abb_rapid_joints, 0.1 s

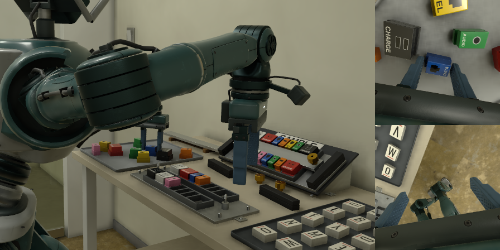R joints 127 75 -112 116 -75 99 72, 370 -345 212, 0 0 -100, -52 -86 0, 110. L joints 61 91 -74 99 -92 77 -112, 355 513 34, -1 0 -100, -86 51 1, 48. Torso joints 320. Base. Camera 79 -1062 435, 24 95 -19, 97 -24 3
T_ROB_R: MoveAbsJ [127.3,74.9,-111.7,116.4,-75.3,98.7,72.0], vmax, fine, tool0;
T_ROB_R: g_MoveTo 110.0;
T_ROB_L: MoveAbsJ [60.8,90.6,-74.3,99.4,-91.9,77.4,-111.9], vmax, fine, tool0;
T_ROB_L: g_MoveTo 47.5;
Set_torso [319.8];
Set_base [0.0,0.0,0.0];

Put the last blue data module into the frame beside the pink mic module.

T_ROB_L: MoveAbsJ [60.8,90.6,-74.3,99.4,-91.9,77.5,-111.9], vmax, fine, tool0;
T_ROB_L: g_MoveTo 25.9;
Set_base [-0.1,-0.2,0.0];
